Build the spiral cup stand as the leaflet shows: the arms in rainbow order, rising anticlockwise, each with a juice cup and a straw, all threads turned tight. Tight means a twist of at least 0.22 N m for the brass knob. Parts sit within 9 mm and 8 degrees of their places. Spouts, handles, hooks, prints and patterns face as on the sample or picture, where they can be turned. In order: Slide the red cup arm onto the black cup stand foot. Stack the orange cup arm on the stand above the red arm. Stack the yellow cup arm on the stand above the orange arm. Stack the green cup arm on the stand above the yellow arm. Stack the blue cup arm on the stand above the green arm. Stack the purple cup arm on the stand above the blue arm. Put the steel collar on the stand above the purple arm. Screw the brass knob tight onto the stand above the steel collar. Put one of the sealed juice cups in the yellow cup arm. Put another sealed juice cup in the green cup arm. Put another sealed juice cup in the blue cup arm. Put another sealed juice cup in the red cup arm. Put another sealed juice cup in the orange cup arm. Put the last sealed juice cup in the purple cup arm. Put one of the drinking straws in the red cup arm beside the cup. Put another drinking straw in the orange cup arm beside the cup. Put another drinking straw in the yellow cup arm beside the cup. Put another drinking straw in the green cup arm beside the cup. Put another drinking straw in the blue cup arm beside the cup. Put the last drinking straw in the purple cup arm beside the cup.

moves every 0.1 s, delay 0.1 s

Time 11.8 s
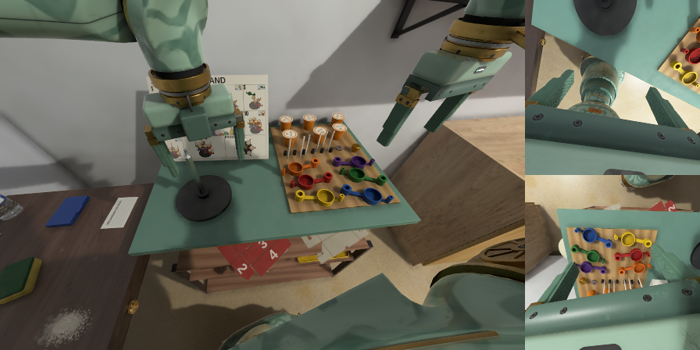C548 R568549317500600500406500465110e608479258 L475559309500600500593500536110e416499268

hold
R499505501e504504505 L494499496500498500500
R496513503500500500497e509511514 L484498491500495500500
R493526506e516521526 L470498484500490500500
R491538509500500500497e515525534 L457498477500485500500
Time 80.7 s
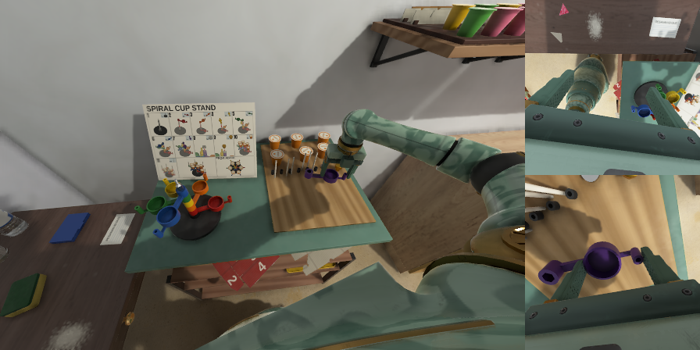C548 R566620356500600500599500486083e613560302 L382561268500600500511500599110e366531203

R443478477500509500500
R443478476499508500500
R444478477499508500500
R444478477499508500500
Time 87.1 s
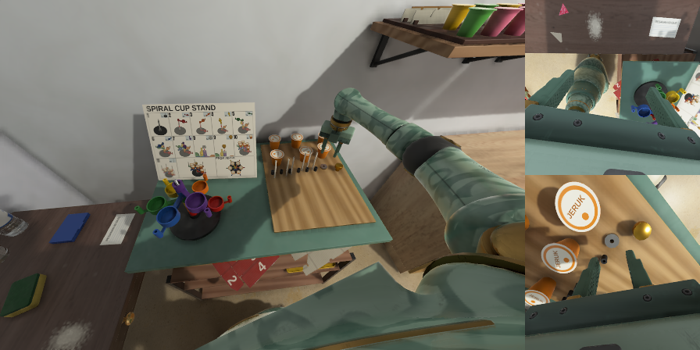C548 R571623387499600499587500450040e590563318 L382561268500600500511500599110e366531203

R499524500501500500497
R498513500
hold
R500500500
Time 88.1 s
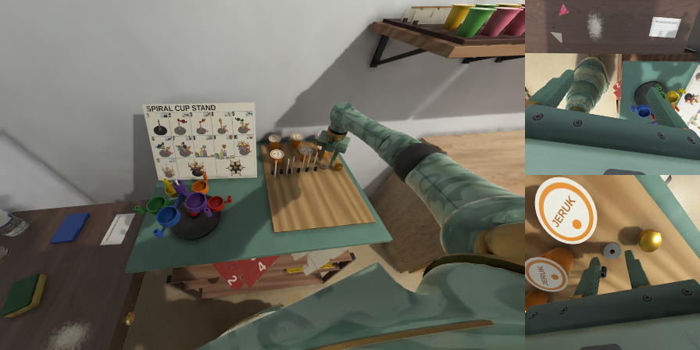C548 R571633388499600500587501450037e587568318 L382561268500600500511500599110e366531203

R499516500
R500515500
R500512499
R500507499
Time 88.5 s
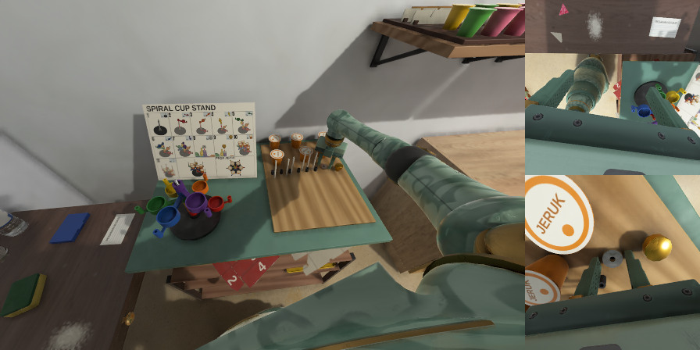C548 R570640388500600500587500450037e583570318 L382561268500600500511500599110e366531203

hold
hold
R500499500500500500489
hold
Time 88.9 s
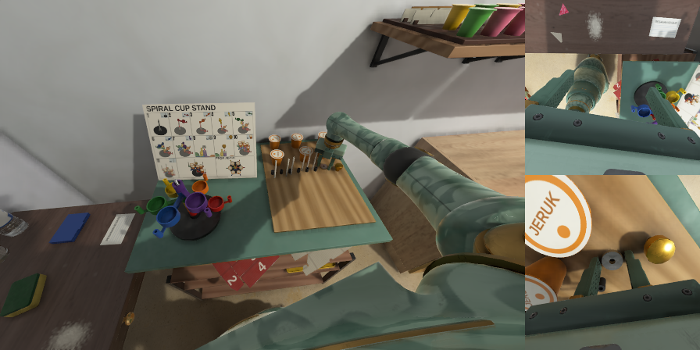C548 R571641388500600500587500450034e583571318 L382561268500600500511500599110e366531203

hold
R500500500500500500497
hold
hold
R500488499
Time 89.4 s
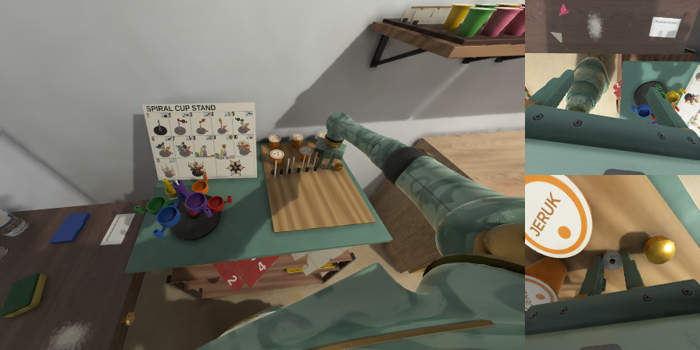C548 R571641388500600500587500450028e582570318 L382561268500600500511500599110e366531203

R500475499
R499458499
R496447498500499501500
R491441496500498501500
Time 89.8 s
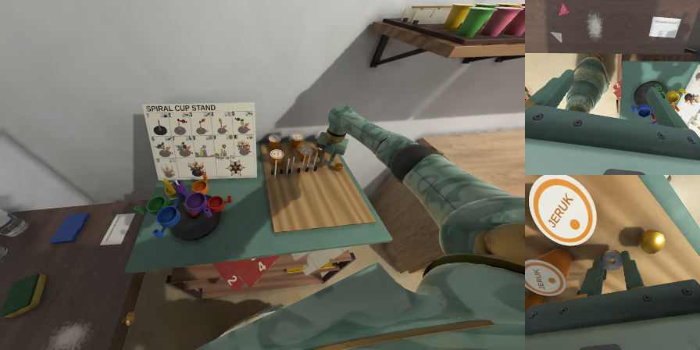C548 R570631388500600500587500450028e587568318 L382561268500600500511500599110e366531203

R484443493499497500500
R470454486499494500500
R457466480499492500500
R448478476499490500500
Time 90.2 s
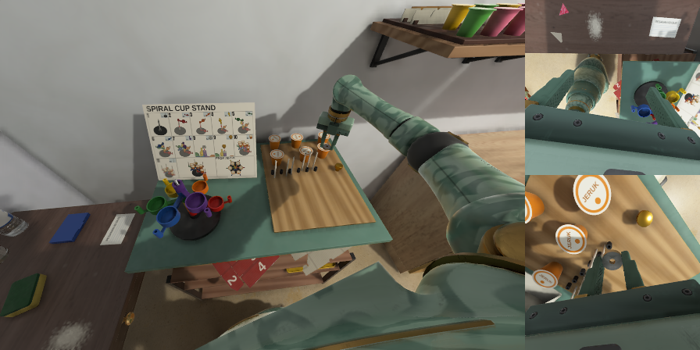C548 R563609384500600500589501455028e592560318 L382561268500600500511500599110e366531203

R444485474499489500500
R443489473500489500500
R443489473500489500500
R443488473499489501500
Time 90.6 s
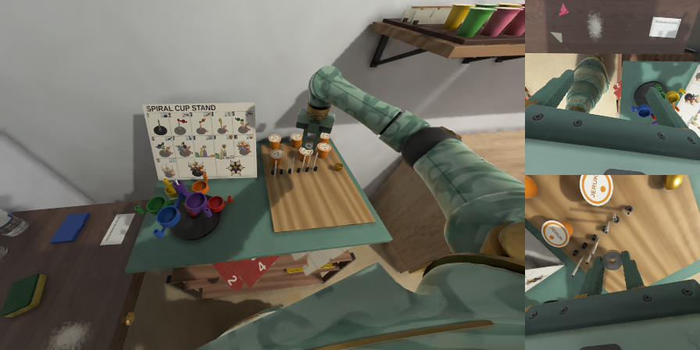C548 R541602374500600501595500468028e588559320 L382561268500600500511500599110e366531203

R443488473499489501500
R444488473499489500500
R444488473500489500500
R444489474500489500500
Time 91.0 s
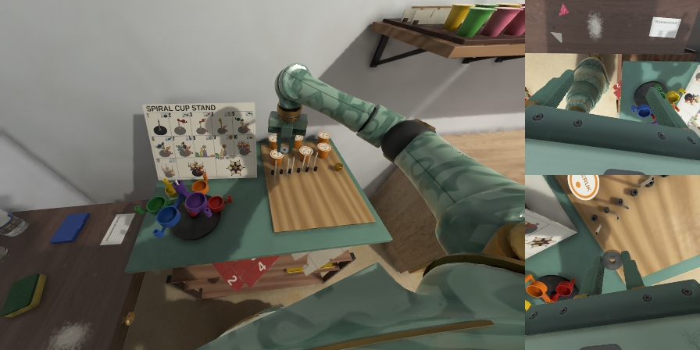C548 R517597364500600500599500484028e576557325 L382561268500600500511500599110e366531203

R445489474500489500500
R444488474499489500500
R444488473500489501500
R445488473500489501500
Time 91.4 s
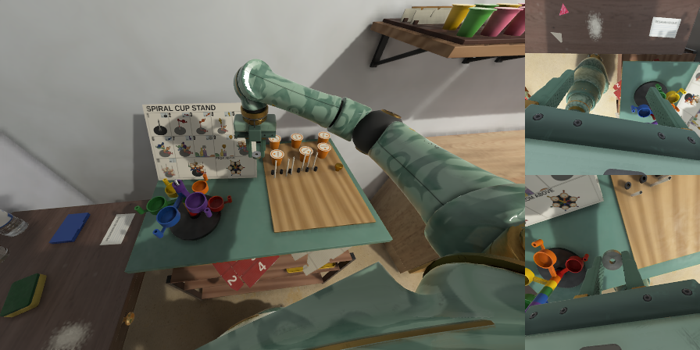C548 R494593353501600500600499500028e559554328 L382561268500600500511500599110e366531203

R445489473500489500500
R445488474500490500500
R445489474500490501500
R447490475500490501500
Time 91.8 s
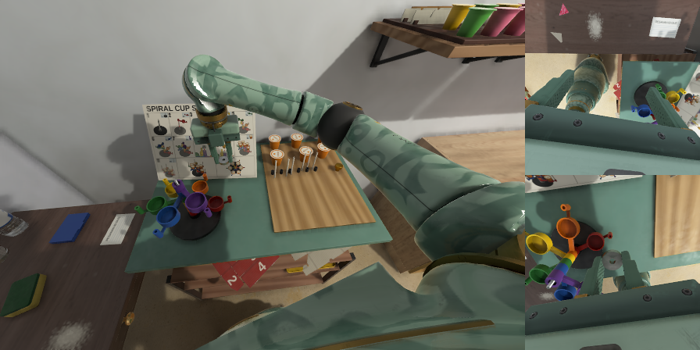C548 R470588342501600500599499516028e538549327 L382561268500600500511500599110e366531203

R449492476501490501500
R453497478501490500500
R459502481500492500500
R473509487500495501500
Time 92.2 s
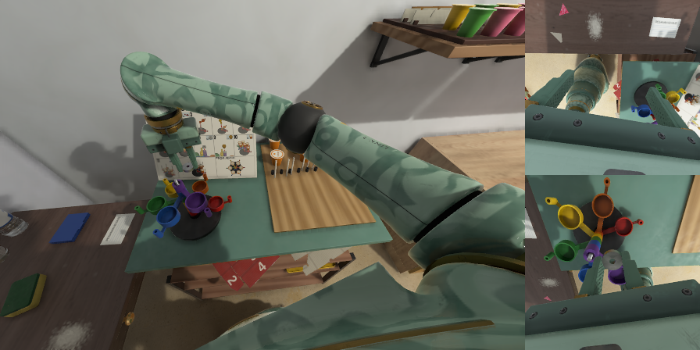C548 R449585332501600500595499530028e517546319 L382561268500600500511500599110e366531203

R487514493500497501500e488513489
R496511499
hold
hold
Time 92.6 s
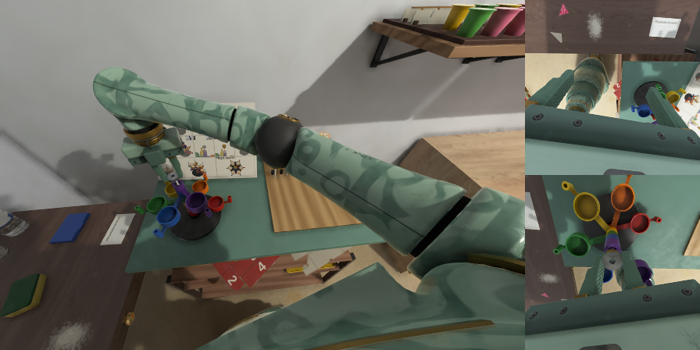C548 R441590329501600500594499535028e509549313 L382561268500600500511500599110e366531203

R501500499
hold
hold
hold
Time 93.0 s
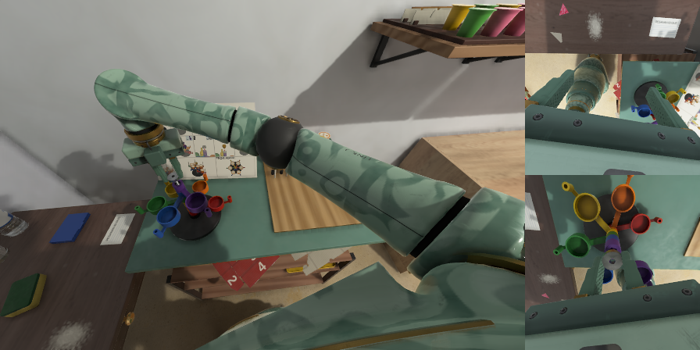C548 R441590329501600500594499535028e509549313 L382561268500600500511500599110e366531203

hold
R500502501
R501505501
R501505500501500501500
R500504500
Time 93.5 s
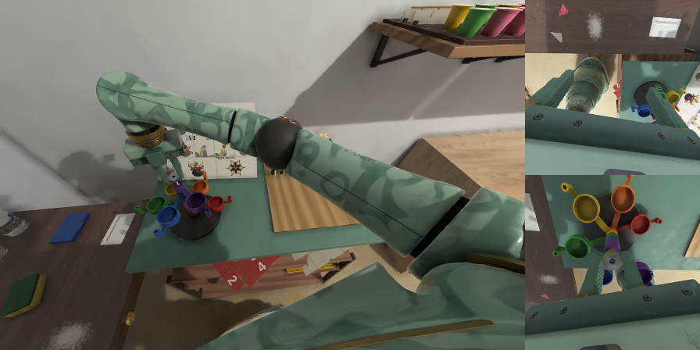C548 R441591329501600500594499535028e509550313 L382561268500600500511500599110e366531203

R500505500500500500500
R500507499
R500508499
R501508500
